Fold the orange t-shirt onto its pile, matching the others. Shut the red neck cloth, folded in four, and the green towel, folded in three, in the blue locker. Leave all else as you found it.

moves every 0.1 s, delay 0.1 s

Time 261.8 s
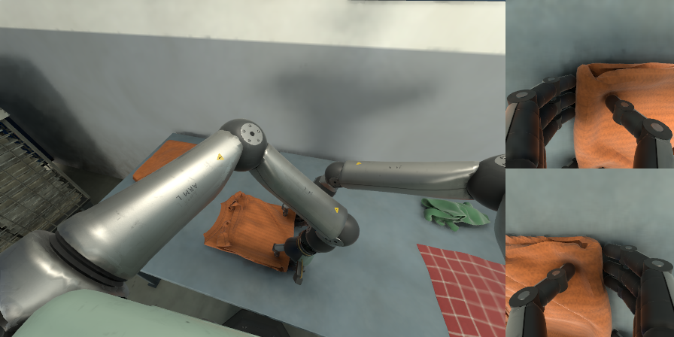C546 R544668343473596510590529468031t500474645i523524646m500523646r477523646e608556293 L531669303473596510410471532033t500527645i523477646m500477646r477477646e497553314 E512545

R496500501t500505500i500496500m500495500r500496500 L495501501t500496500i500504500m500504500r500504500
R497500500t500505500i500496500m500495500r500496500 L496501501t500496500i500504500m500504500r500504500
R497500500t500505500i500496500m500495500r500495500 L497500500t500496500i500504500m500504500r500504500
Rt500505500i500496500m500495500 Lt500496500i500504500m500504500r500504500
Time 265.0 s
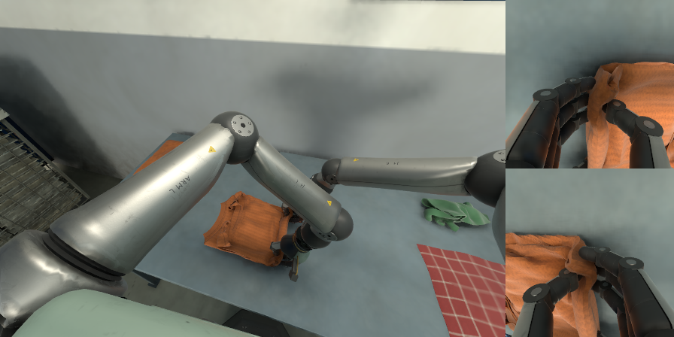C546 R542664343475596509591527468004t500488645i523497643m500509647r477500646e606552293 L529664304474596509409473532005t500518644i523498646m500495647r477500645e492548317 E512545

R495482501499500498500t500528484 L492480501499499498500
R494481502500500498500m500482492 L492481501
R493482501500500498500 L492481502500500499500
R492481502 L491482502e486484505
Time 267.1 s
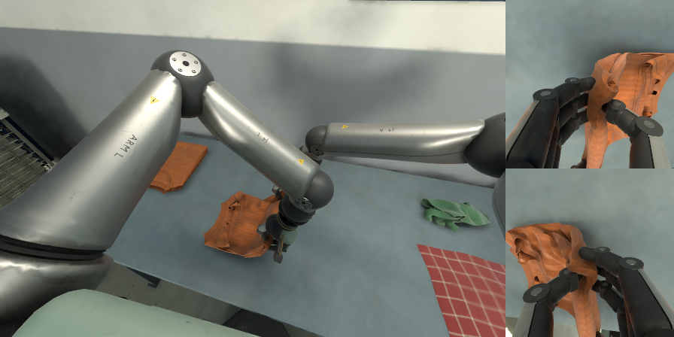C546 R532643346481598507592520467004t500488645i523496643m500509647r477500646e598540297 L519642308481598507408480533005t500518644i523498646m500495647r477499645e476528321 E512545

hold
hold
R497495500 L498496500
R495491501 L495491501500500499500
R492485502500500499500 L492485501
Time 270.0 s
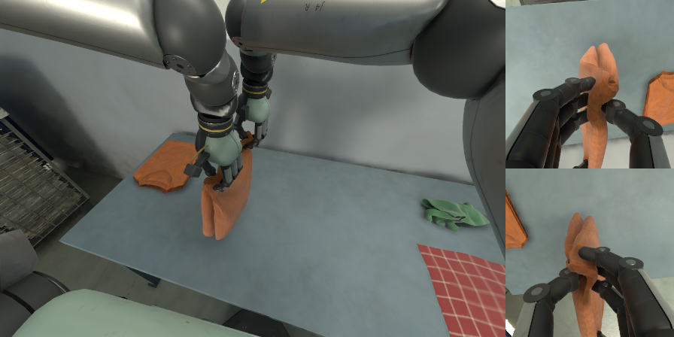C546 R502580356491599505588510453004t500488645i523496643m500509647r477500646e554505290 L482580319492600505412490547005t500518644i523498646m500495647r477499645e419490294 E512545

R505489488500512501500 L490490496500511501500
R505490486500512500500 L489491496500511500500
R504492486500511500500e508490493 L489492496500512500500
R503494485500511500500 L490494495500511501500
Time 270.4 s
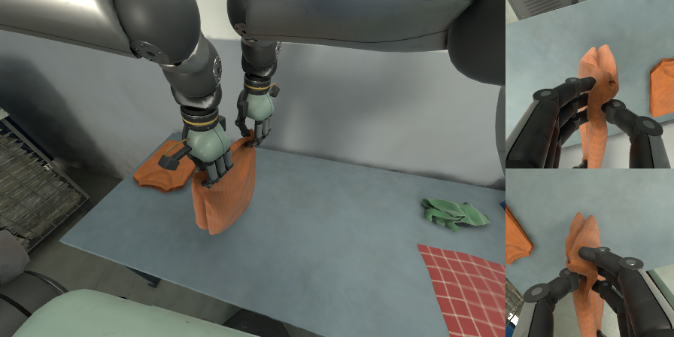C546 R503576351492599507578510438004t500488645i523496643m500509647r477500646e559501288 L477576318493600507422490562005t500518644i523498645m500495647r477499645e413490290 E512545

R504495484500511500500e510492494 L492495495500511501500
R505496484500511500500e510492494 L493496495501512500500
R505497484500512501500e510493495 L493497495501511500500
R504497483500512501500e511497497 L493498495500511500500
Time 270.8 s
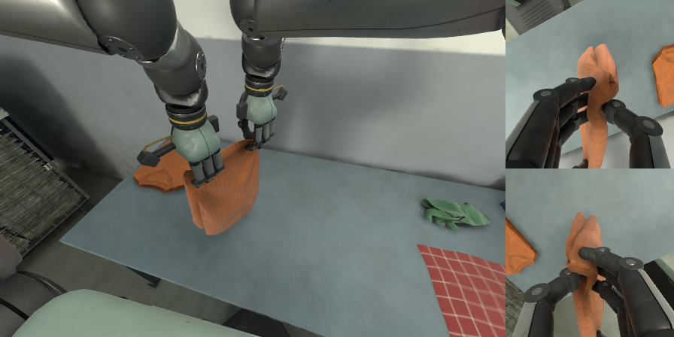C546 R505575345493599508568511427003t500488644i523496643m500510647r477500646e564497285 L474575317494599508432490573005t500518644i523499645m500495647r477500645e408490287 E512545

R504498483500511500500e510499499 L494498495500511501500
R504498483500511500500e509496496 L494498495500512501500
R504498481500512500500e508492493 L494498495500512500500
R504498480500511500500e508494494 L495498494500511500500
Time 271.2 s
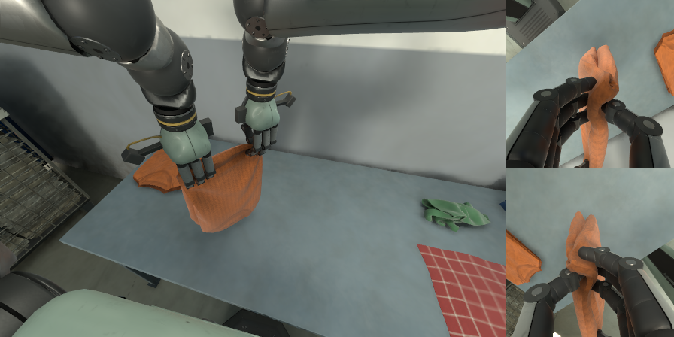C546 R506575338495599509554511417003t500488644i523496643m500510647r477500646e568495282 L471575315495599509446490583005t500518644i523499645m500495647r477500645e404492285 E512545

R504498480500511500500 L495498495501511500500
R504499480499512500500 L496499495501511500500
R503499481499512501500 L496499496500511500500
R502500482500511501500e506496495 L497499497500512501500
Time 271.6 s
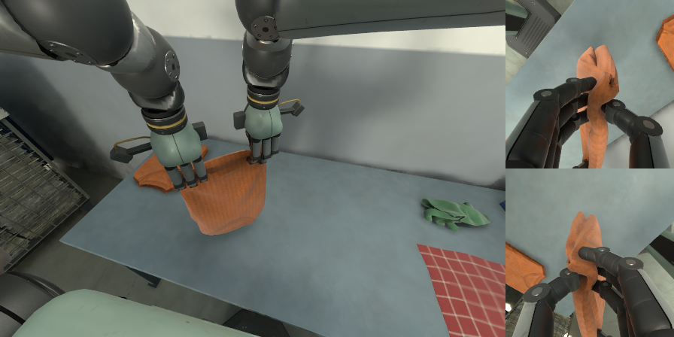C546 R507575329496599510537511408003t500489644i523496643m500510647r477500646e573494281 L468575314497599510463490592005t500518644i523499645m500495647r477500645e400493283 E512545

R502499482500511500500e503491491 L497499497500512501500
R502499480500511500500e502493493 L497499496501511500500e493506501
R502499480500511500500 L497499496501511500500
R502499481500511500500 L498499497500511500500
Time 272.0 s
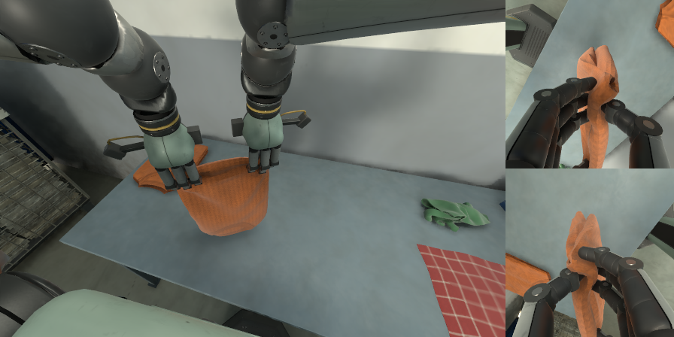C546 R508575323498599511523511403003t500489644i523496643m500510647r477500646e575491278 L467575313498599511477489597005t500518644i523499645m500495647r477500645e397495283 E512545

R502499482500512500500 L499499498500511500500
R501500481499512500500e501496495 L499499498500512500500
R500499481499511501500e499492491 L499499497500512500500
R500499481500511500500e500493493 L499499497501511500500
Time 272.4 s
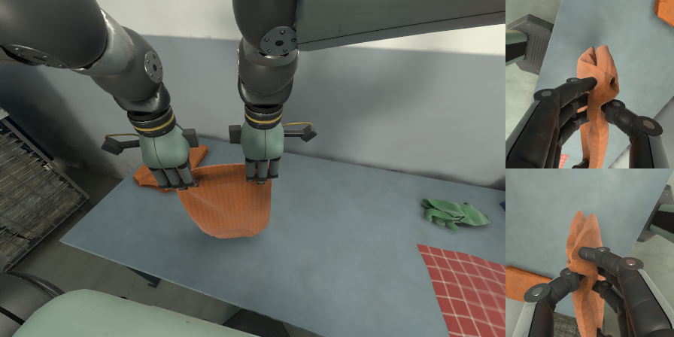C546 R508575314500599510503510401003t500489644i523496643m500510647r477500646e576489275 L466575312501599510497490599005t500518644i523500645m500495647r477500645e395497282 E512545

R499499482500511500500e500498498 L499498498501511500500
R499499484500511500500 L500499499500512501500
R499499485500511500500 L501499500500511501500
R499499485500512500500 L502499500500511500500
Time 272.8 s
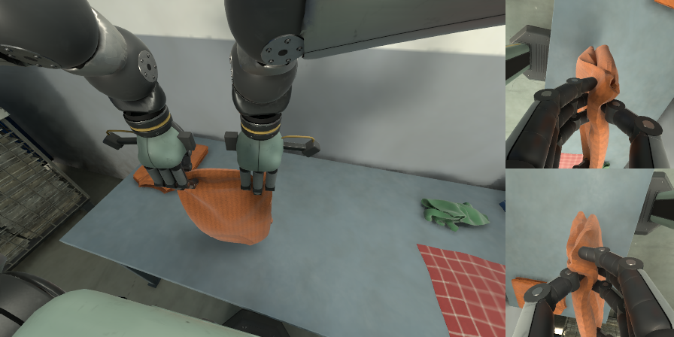C546 R507575308502599511486511402003t500489644i523496643m500510647r477500646e576489275 L466575313502599511513489599005t500517644i523500645m500495647r477500644e394498282 E512545

R499499485500511500500 L502499500501511500500
R498499485500511500500e497495495 L502499500501512500500
R498499485500511500500e496491490 L502499501500511500500
R499499487500510500500e497494493 L502499501500510500500
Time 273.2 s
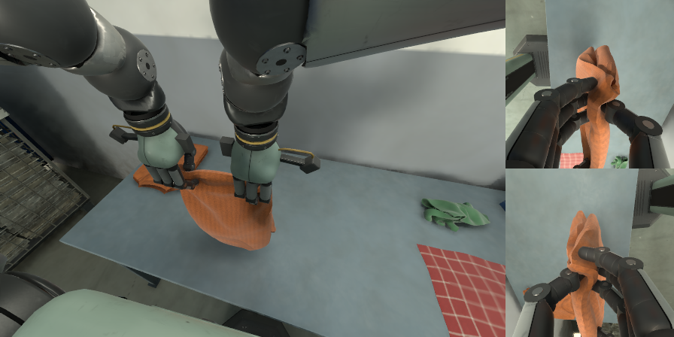C546 R506575303504599510472511405003t500489644i523496643m500510647r477500646e575487272 L466575314504599510528489595005t500517644i523500645m500495647r477500644e393499282 E512545

R499499489500508501500e498498498 L502499501500508500500
R499500493499505501500 L502499501500505500500
R500500496499503500500 L502499500501503500500
R501499497500502500500 L502499499501502500500
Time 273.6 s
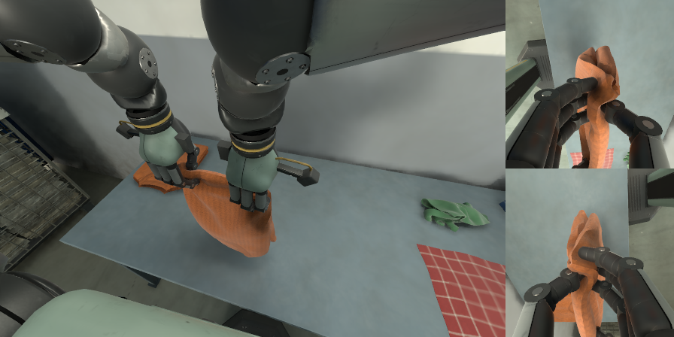C546 R505575300504599509463510408003t500489644i523496643m500510647r477500646e574486272 L467575315505599510537489592005t500517644i523500645m500495647r477500644e393499282 E512545

hold
hold
hold
hold
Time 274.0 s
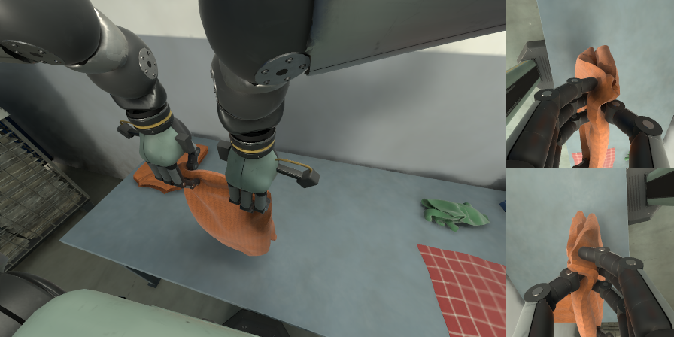C546 R506575300504599510463510408003t500489644i523496643m500510647r477500646e575486272 L467575315505599510537489592005t500517644i523500645m500495647r477500644e393499282 E512545

hold
hold
R502500498
L502499498
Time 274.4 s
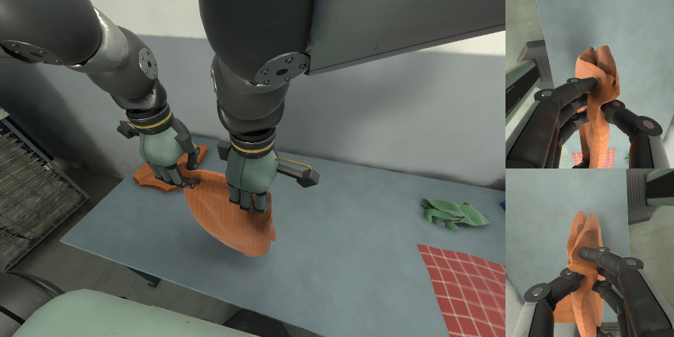C546 R506575299504599509463510408003t500489644i523496643m500510647r477500646e575486272 L467575315505599510537489592005t500517644i523500645m500495647r477500644e393499282 E512545

hold
hold
L501499498
R501499498
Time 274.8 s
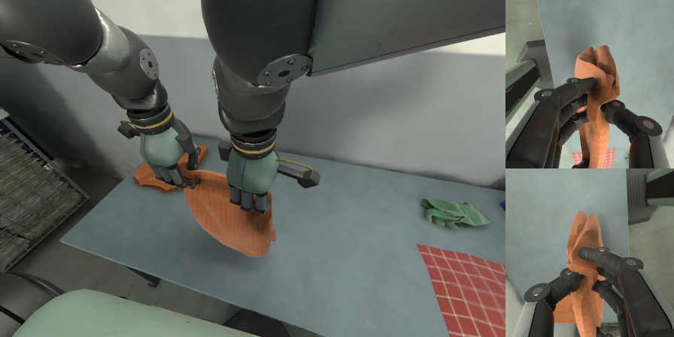C546 R506575299504599509463510408003t500489644i523496643m500510647r477500646e575486272 L467575314505599510537489592005t500517644i523500645m500495647r477500644e393499282 E512545

hold
hold
hold
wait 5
B502503501
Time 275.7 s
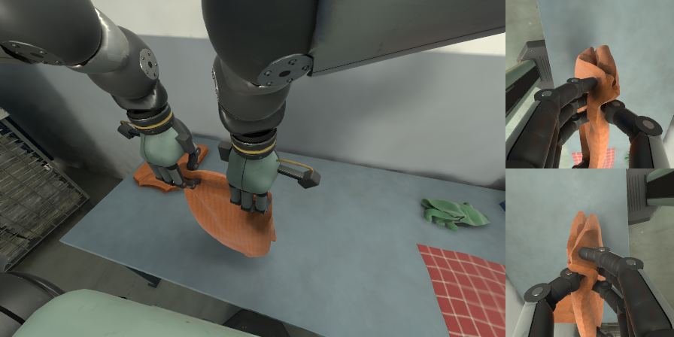C546 R506575299504599509463510408003t500489644i523496643m500510647r477500646e575486272 L467575314505599510537489592005t500517644i523500645m500495647r477500644e393499282 E512545

B505510502
B509518502
B514525503
B518532505
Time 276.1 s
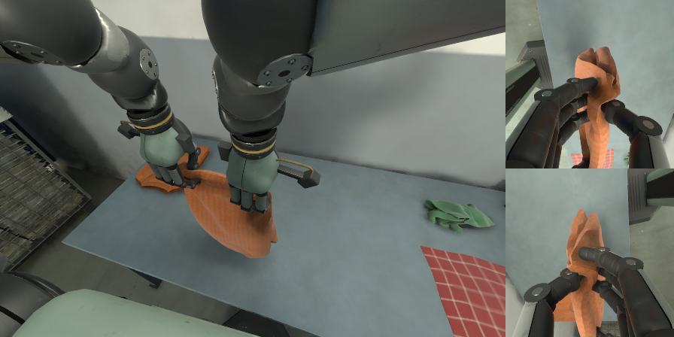C545 R506575300503599510463510408003t500489644i523496643m500510647r477500646e572486275 L467575315504599511537489592005t500517644i523500645m500495647r477500644e390499285 E512545

B521539507
B524545508
B526549508
B529555508
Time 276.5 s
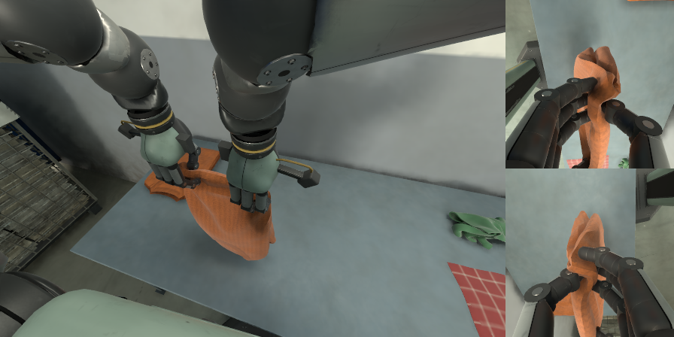C546 R506575300504599509463510408003t500489644i523496643m500510647r477500646e572486275 L467575315504599510537489592005t500517644i523500645m500495647r477500644e390499285 E512545

L499499499 B531557509
B532560510
B533562510
B532560510
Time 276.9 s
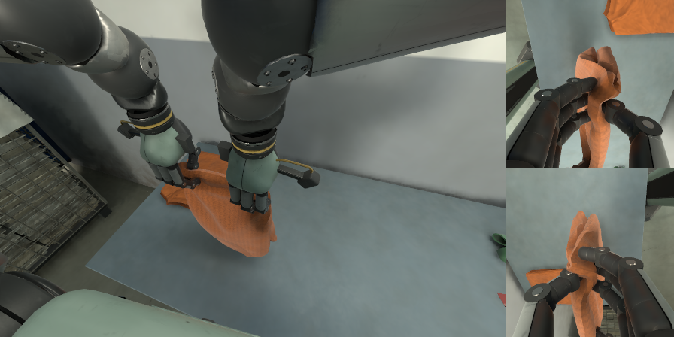C546 R506575300504599509463510408003t500489644i523496643m500510647r477500646e572486275 L467575315505599510537489592005t500517644i523500645m500495647r477500644e390499285 E512545

B532560510
B532560510
B530555509
B528553509
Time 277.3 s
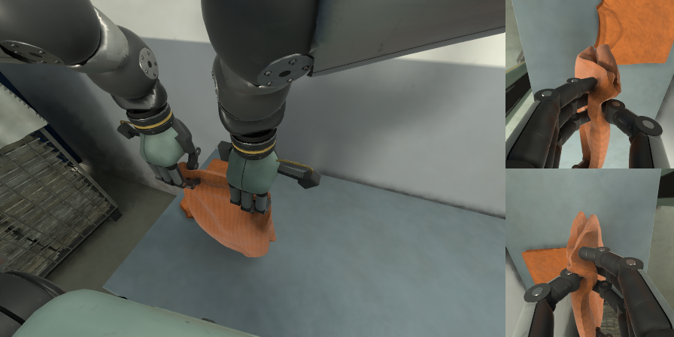C546 R506575299504599509463510408003t500489644i523496643m500510647r477500646e573486274 L467575314505599510537489592005t500517644i523500645m500494647r477500644e391499284 E512545

B526548508
B522542506
B519535505
B516529505
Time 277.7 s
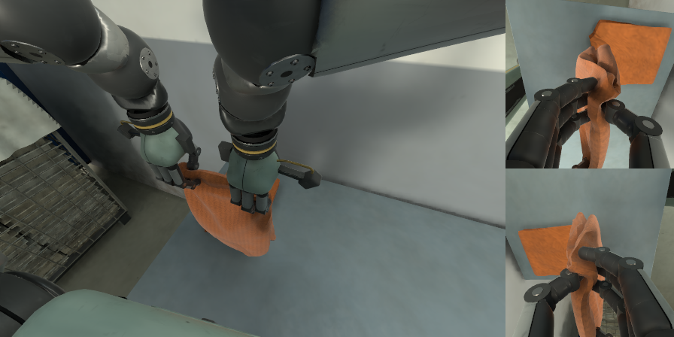C546 R506575299504599509463510408003t500489644i523496643m500510647r477500646e575486272 L468575314505599510537489592005t500517644i523500645m500494647r477500644e392499283 E512545

B512521504
B507514502
B503506501
hold
